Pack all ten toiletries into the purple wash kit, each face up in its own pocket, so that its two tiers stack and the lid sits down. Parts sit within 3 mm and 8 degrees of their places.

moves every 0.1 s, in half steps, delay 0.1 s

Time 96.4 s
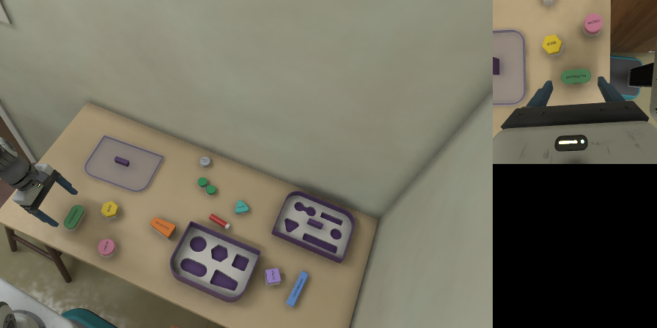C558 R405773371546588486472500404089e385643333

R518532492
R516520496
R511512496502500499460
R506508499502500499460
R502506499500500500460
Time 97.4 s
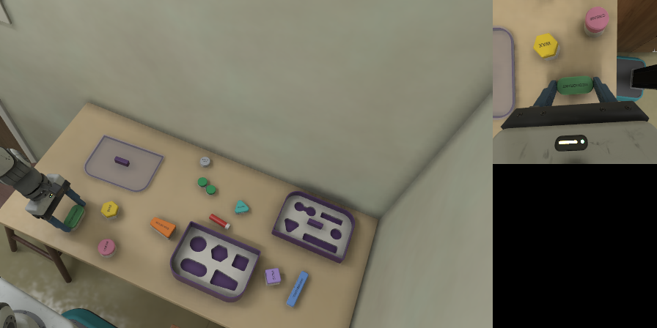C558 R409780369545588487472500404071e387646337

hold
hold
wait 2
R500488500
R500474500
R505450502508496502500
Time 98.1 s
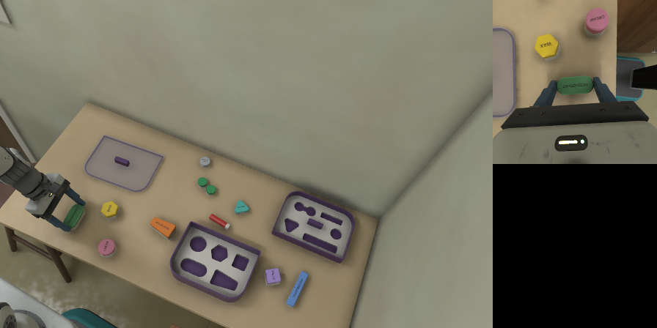C558 R409779370545588486472500404071e387645336

R516432505518490504500
R542432506521480504500
R567446508516470505500
R581468509509464504500
R585484507503462501500
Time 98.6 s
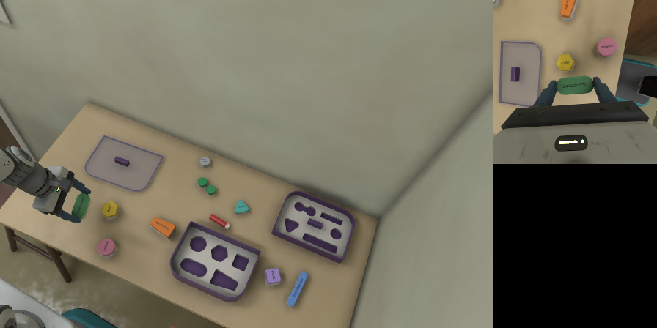C558 R421764371542591508492512401071e394635314

R586496502501462497500
R588498501501462497500
R589500495500460496500
R590498493500460496500
R588500489499462494500
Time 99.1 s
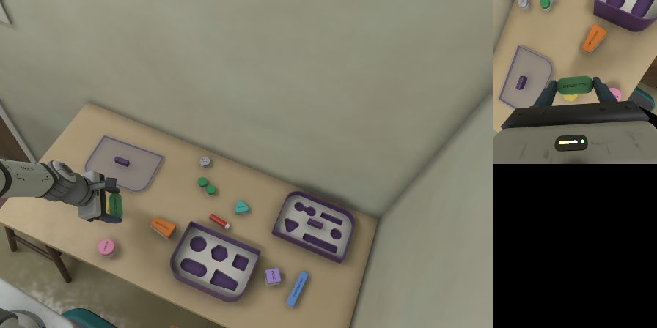C558 R442764371539590521524512404071e400634310

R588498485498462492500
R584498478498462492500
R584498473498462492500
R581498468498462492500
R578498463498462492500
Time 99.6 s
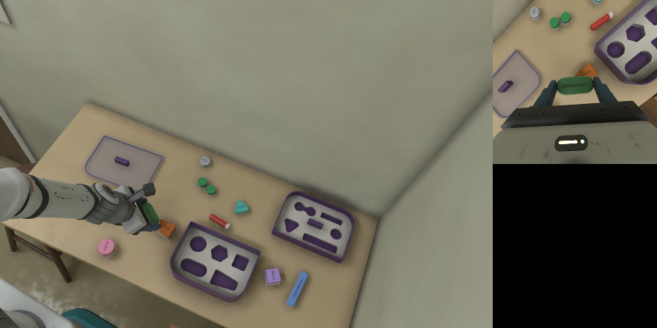C558 R464763366535588532556508418071e409635307

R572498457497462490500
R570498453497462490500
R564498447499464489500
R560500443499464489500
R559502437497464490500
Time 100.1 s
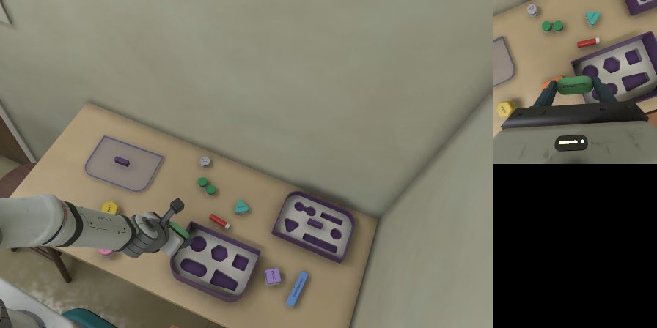C558 R483763352528586543583500444071e421637302

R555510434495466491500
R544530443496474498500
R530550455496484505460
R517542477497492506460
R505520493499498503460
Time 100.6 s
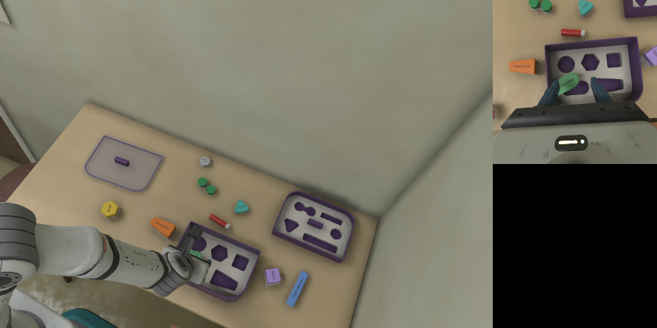C558 R493771340519587545593499463061e435641299

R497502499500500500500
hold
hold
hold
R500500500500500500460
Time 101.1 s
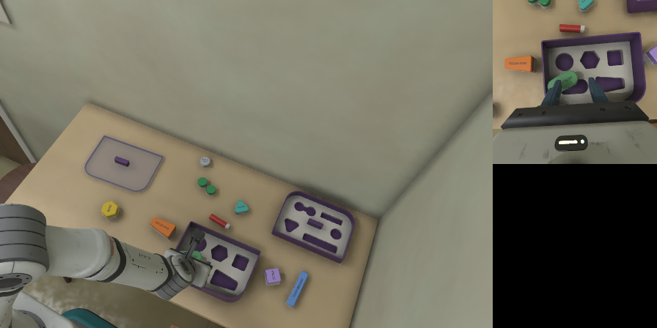C558 R493771339519587545593499463044e435642299

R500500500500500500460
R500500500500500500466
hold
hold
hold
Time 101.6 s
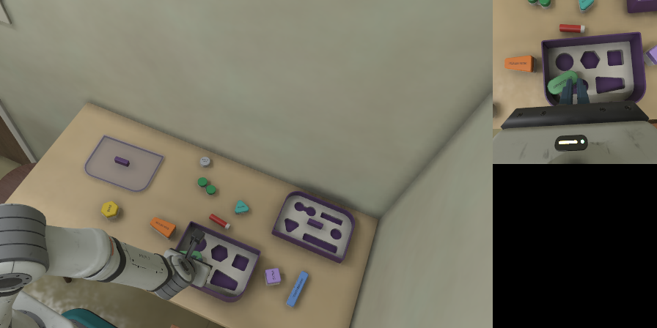C558 R493771339519587545593499463003e435642299

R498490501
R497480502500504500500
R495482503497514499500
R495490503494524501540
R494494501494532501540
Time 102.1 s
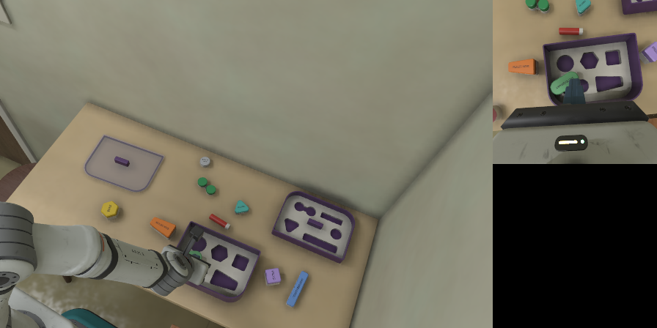C558 R492768340522588543590498457000e432640299

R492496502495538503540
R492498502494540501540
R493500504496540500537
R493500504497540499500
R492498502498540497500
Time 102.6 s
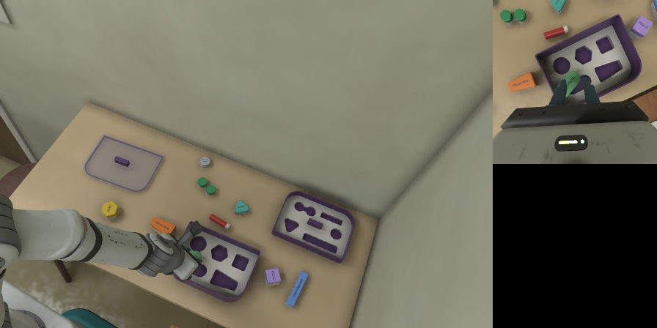C558 R490768341533590529570497429036e426638301

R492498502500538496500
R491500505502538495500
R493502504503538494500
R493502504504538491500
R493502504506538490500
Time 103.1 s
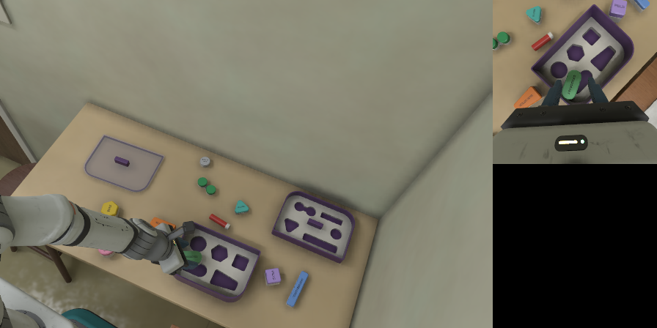C558 R489768341545588516541495409051e422638305

R493504504507538489500
R493504504507534489500
R495504503508528491500
R495504503505520493500
R495506503502512496500
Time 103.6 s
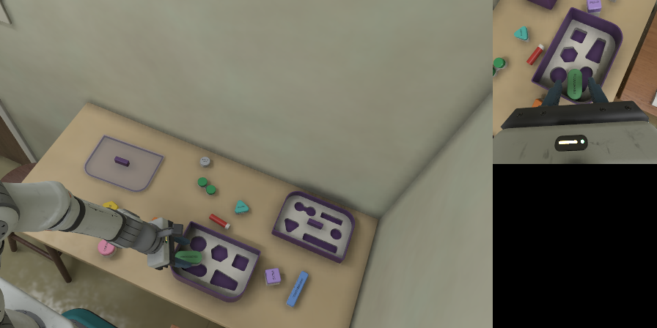C558 R487769342557582506511499401051e422639311

hold
hold
hold
R500506500500502500500
R503516501502504499500
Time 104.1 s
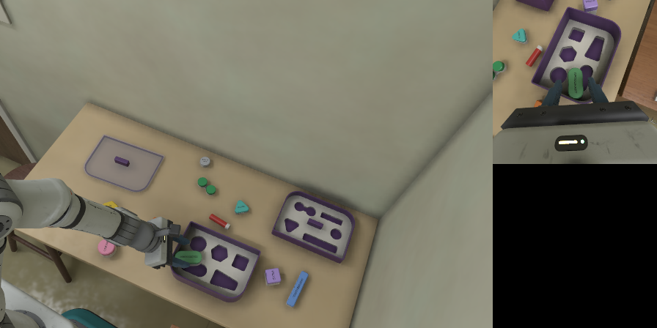C558 R486770343558582505509499400051e422639312

R507524501502506499500
R509528500500506500500
R509524500
R507516501500500500460
R504508500500500500460
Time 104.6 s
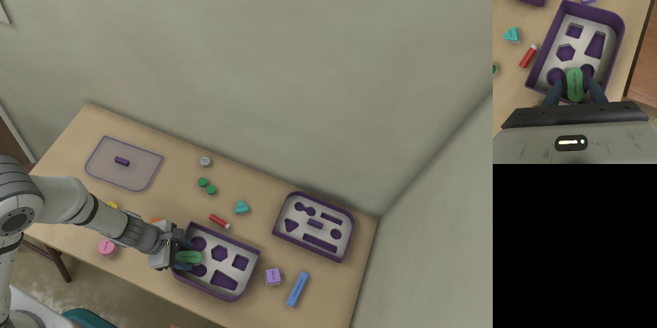C558 R488776343558582503505500400051e427643317

R500504500500500500460
R500502500500500500460
R500500500500500500465
hold
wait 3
R500492500
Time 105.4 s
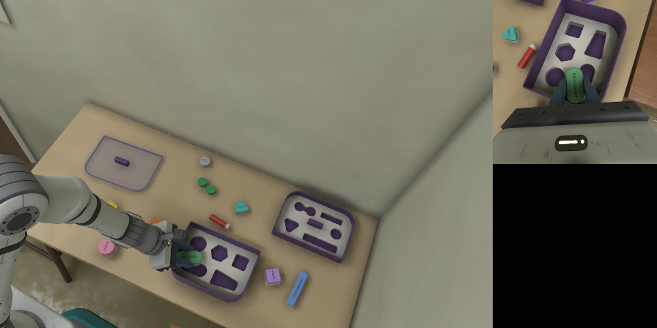C558 R489777343558582503505500400033e428643318

R500478500
R500456500
R501440497500502500500
R503432494499510498500
R508438491500518500500
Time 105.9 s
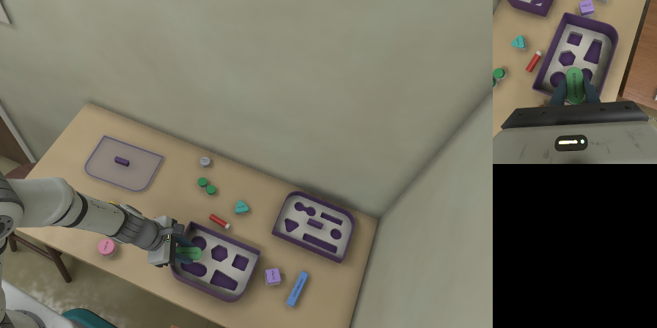C558 R489765342558581501502500400033e420638310

R513470486500526500500
R517506481500532500500
R513532483498536501500
R509540488498536501500
R502540492500530500500
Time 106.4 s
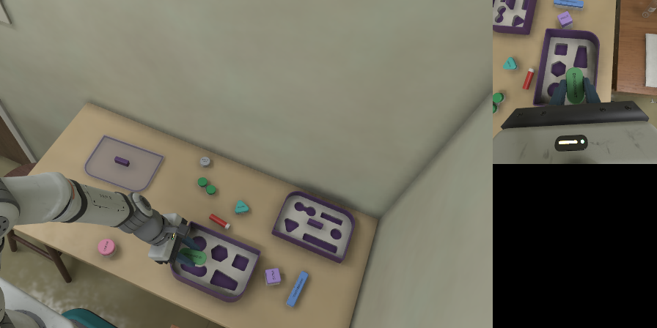C558 R492766338556582485474500403033e423640314

R502536495500524500500
R502530495500514500500
R502524496500506500500
R501514497
hold
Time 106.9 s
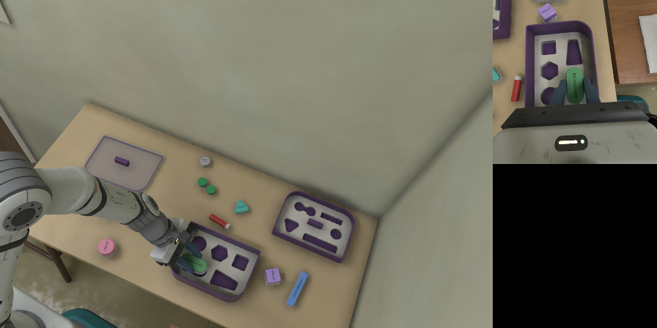C558 R493773337554582478463500407033e429644320

hold
hold
R500502500
R498508501499500498500
R498512501
R500514500
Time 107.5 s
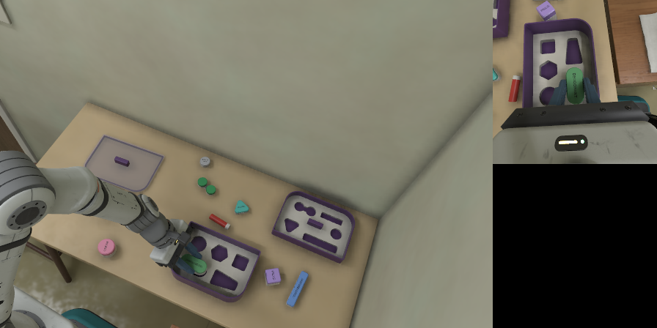C558 R493775337554581478463499407033e430645321

R500516500
R500516500
R500514500
R500510500502500499510
R499506498502500499509
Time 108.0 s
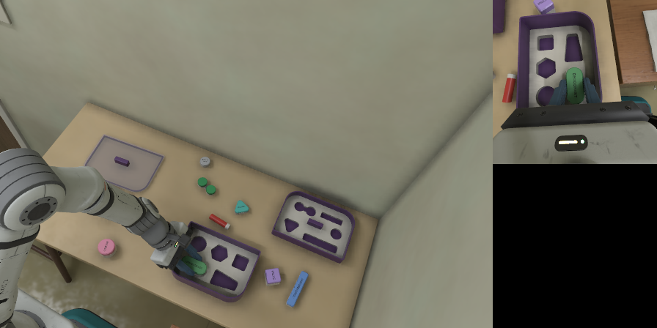C558 R493778337554581478463500407033e432647323

R499504498
hold
hold
R500500500
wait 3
R500488500
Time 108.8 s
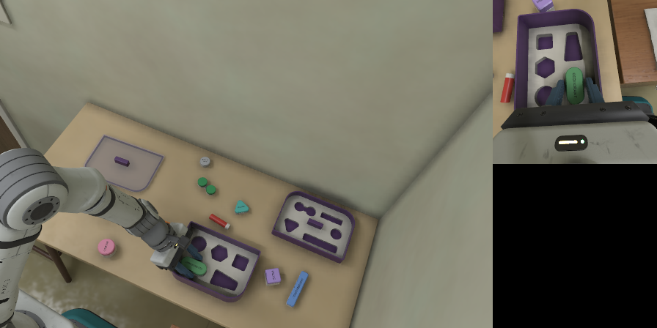C558 R493779337554581478463500407042e432648324

R500474500
R498450501
R491430505
R465428520500494500500
R435442535498484501517
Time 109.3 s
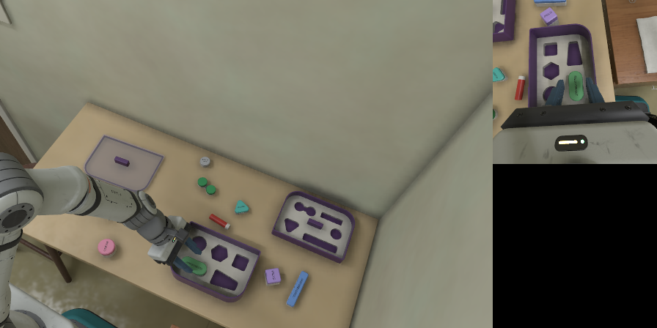C558 R491768338555581479463501407042e426643318

R414466547498476501500
R404488554500470500500
R401500556500466500500
R399502557500464500500
R399502557501464502500
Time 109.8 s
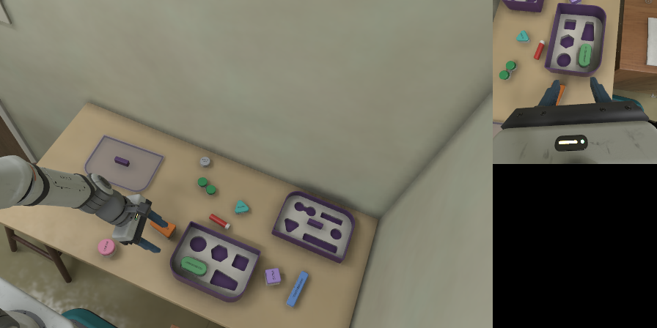C558 R468762351559581492487500401059e410637313

R397502558499464503500
R397502558499464503500
R397502558501464502500
R397504558501464502500
R401512556500466500500
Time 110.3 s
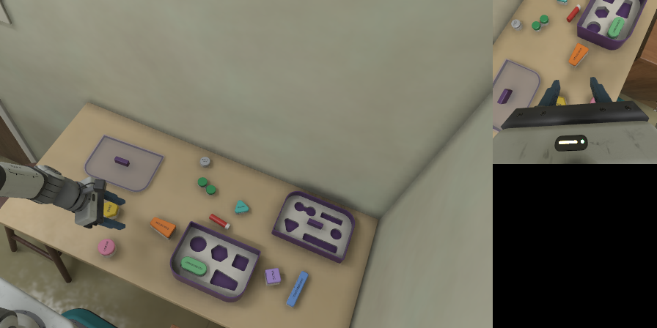C558 R442762366558581511519500402059e399635313

R422532544500474500500
R448550530501482502500
R474550515501490502500
R491536505501494502500
R500518500
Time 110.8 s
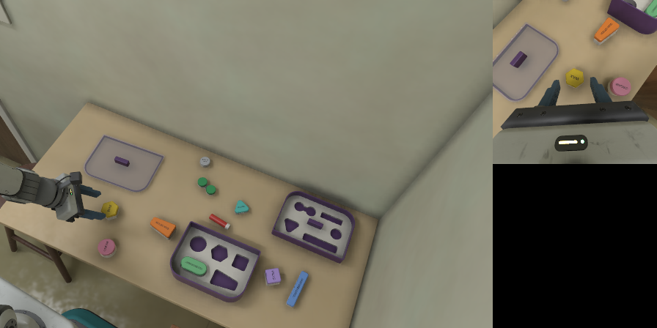C558 R427771374555581521536499407059e393639325

hold
hold
hold
R505508502
R512518505500498500500
R519528510500496500500
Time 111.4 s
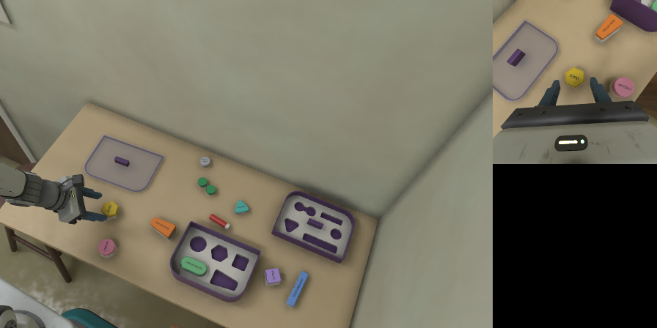C558 R428774374554581522537500407059e394640328

R522532510
R520526507
R515516506500500500460
R506508503500500500460
R503506501500500500460
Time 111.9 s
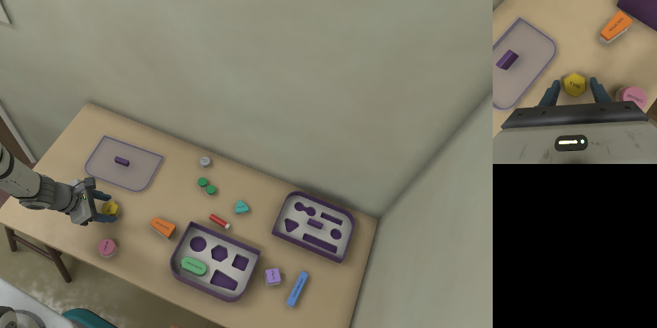C558 R432779376554581522538500408056e397644334

R500504500500498500460
R500500500500500500460
R500500500500500500490
R500500500500500500490
R499500498500500500490
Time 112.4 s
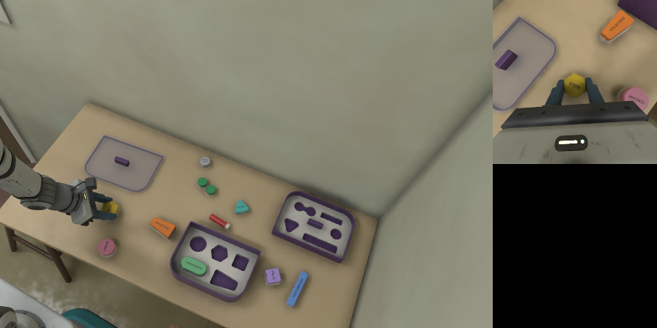C558 R432780377554581522539500408042e397644335

hold
hold
hold
R500490500
R503474501
R509450500507496501500
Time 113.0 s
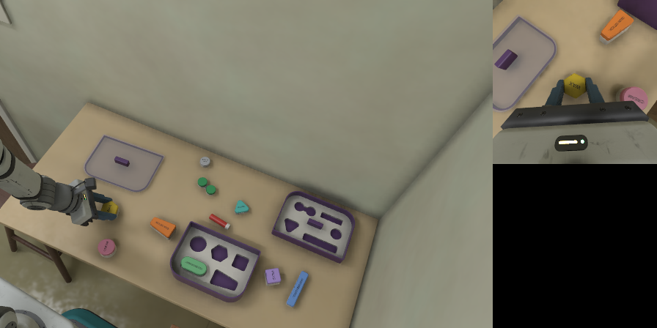C558 R432779376554581522539500408042e397643333

R520432495511492503500
R548434484507484508500
R575448474497476511500
R590470468491470512500
R591486467490466510500
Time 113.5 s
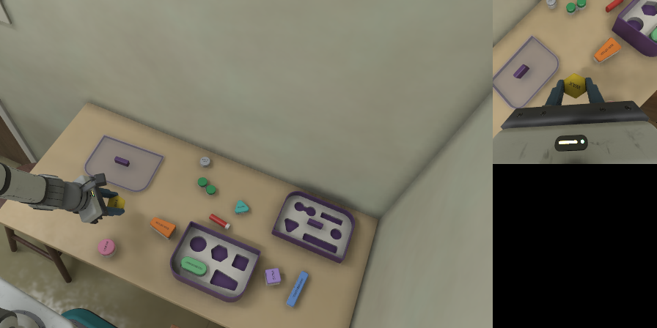C558 R442765373547583531549505413042e401635314

R590496465491464508500
R587500467491464508500
R583500469493462504500
R580500471497462502500
R575500474501462502500
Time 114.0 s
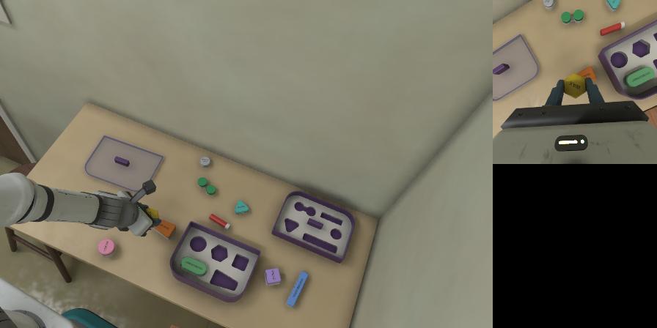C558 R466764364527589537576503436042e414636306

R573500475503462501500
R570500477503460498500
R565500477504462495500
R562500479506462494500
R560498480506462494500
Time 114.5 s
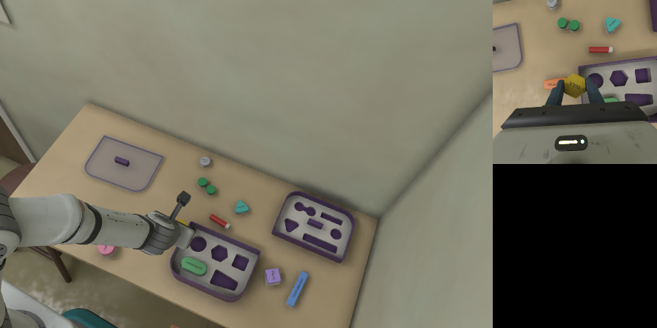C558 R483764358514588546593504463042e426639304

R560500480508462493500
R557502479508462493500
R555506480509464492500
R555512480509466492500
R554528481509470495500
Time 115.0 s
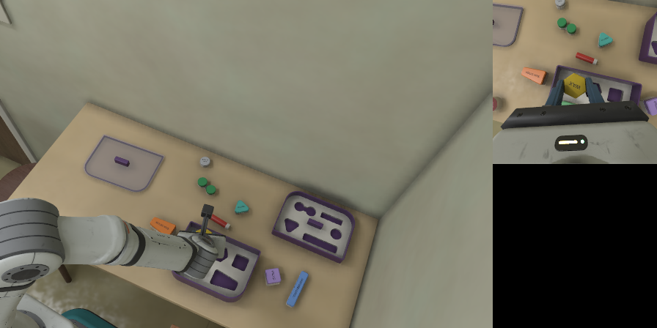C558 R498764353502584555600500497042e440645302

R549540481506478499500
R531540489504488502500
R510530497
R499516498
R499504498498500501500
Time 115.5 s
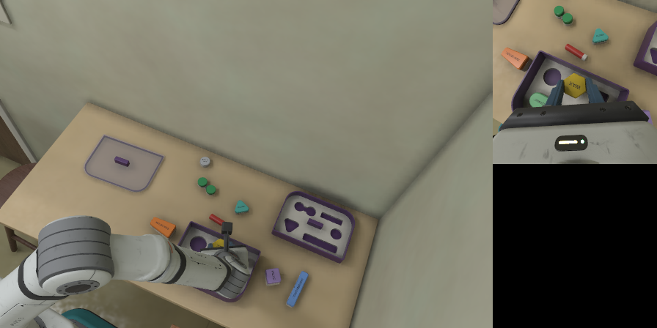C558 R508772350492581559599499514042e455654301

hold
hold
R498504501
R498508501
R498512501
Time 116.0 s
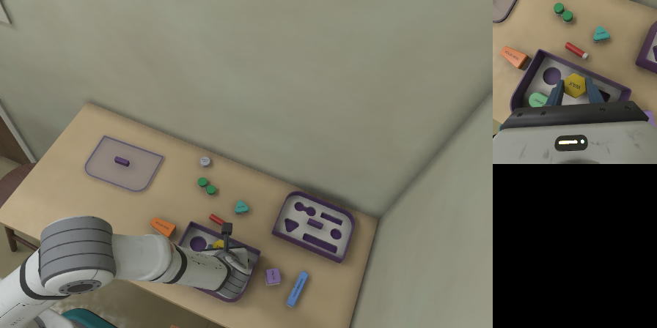C558 R507773350492581558599500514042e455655302

R498514501
R500516500
R500516500500498500500
R500514500
R500510500500500500510
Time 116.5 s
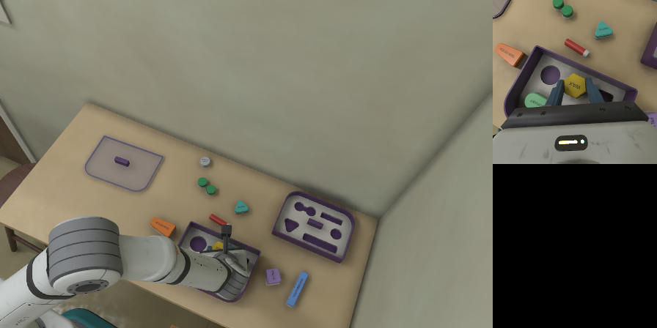C558 R507777350492581558599500514042e457657302

R500508500500500500509
hold
R500502500
hold
hold
hold
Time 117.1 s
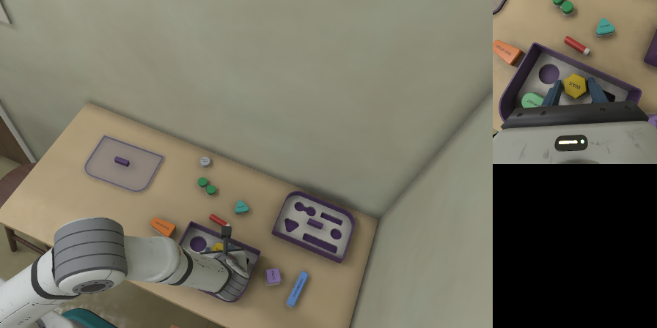C558 R507779350491581558599500515051e458658302

hold
R500488500
R502474499
R504448495
R511430491
R537424479501500502500
R564436466503498501503
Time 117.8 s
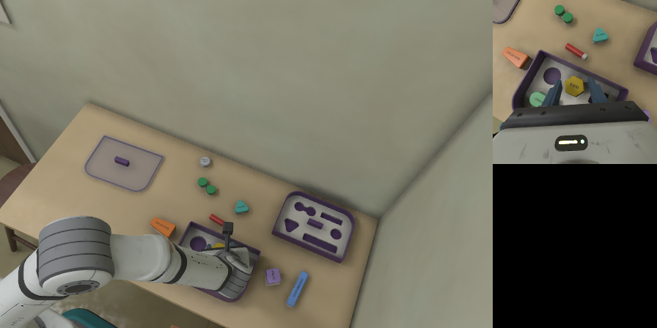C558 R509767349492581558599500515051e453652299

R586462453505496502500
R595488448
R596514446503496501500
R593528449504496500500
R578542456
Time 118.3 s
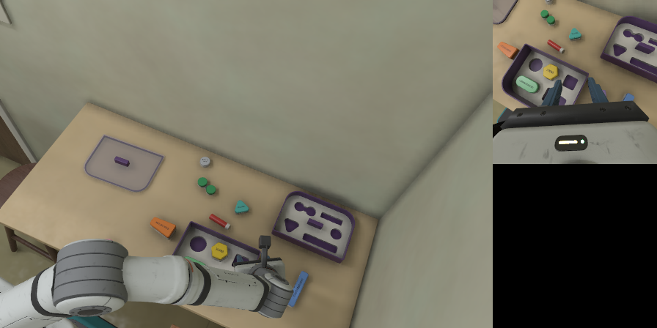C558 R530761338489579560599500517051e462660294

R561548465503498501500
R538540478
R524526486
R510510494
hold
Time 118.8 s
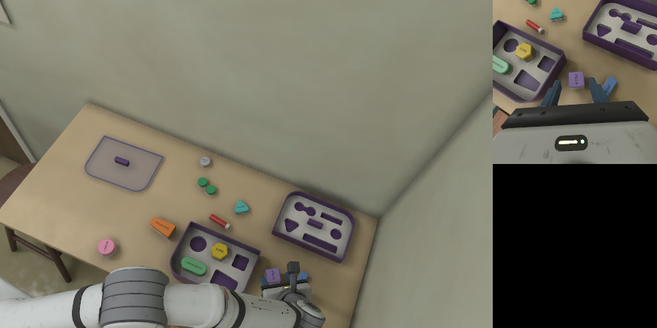C558 R544771329487578561598501519054e475675290

hold
hold
R498508505
R495518512501502497500
R495528519
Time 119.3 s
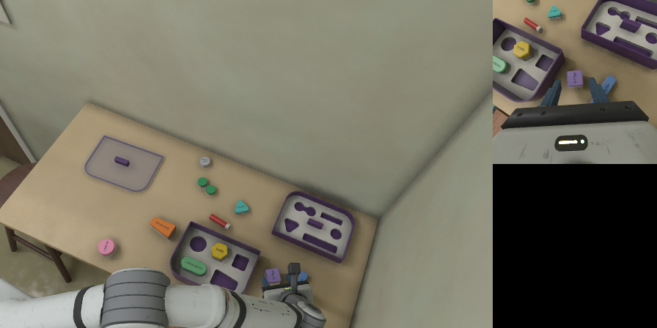C558 R544773330488578561598500519054e475675290

R495532524
R496528521
R497518515500500500460
R497508506500500500460
R499506503500500500460
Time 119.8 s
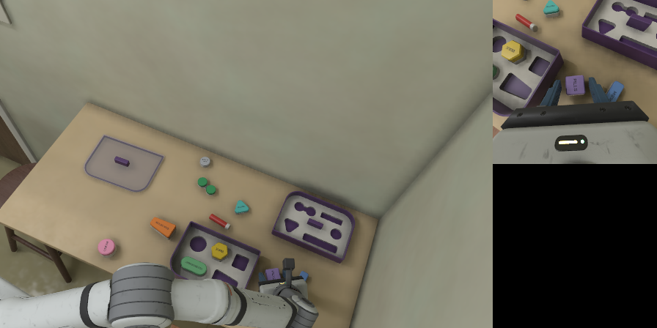C558 R543779335489578562598499518052e477677293

R500502500500500500460
R500502500500500500490
R500502500500500500490
R500502500500500500490
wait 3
R500490500
R500478500500502500500
R498456501500508500500
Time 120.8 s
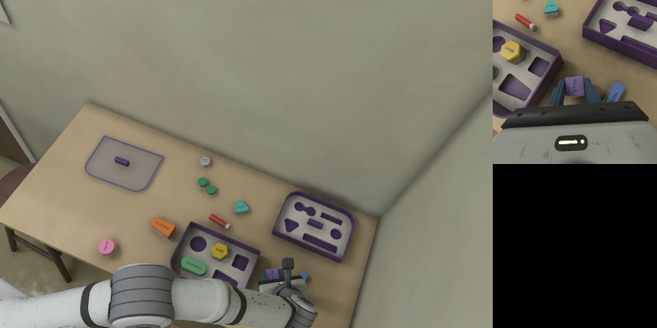C558 R543779335489578562598500518036e477677293

R493442504500514500500
R480436509500524500500
R466446517500532500500
R451462523500536500500
R443480525500536500500
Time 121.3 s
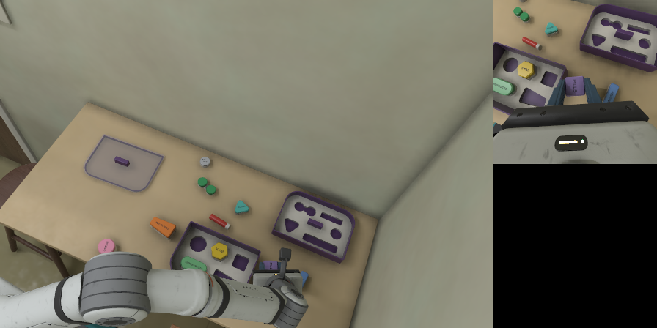C558 R539766337500578563600499501036e467664293

R439498526501538502500
R440512525501536502500
R454530519498532501500
R468542513498524501500
R484540504500514500500
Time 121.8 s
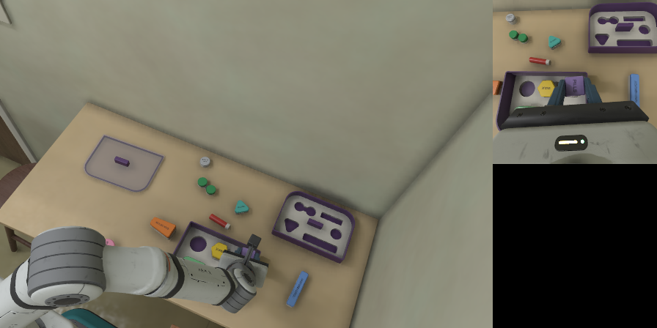C558 R524768344521578559594500467036e453652298

R494528501500506500500
R499514498
hold
R500500500
hold
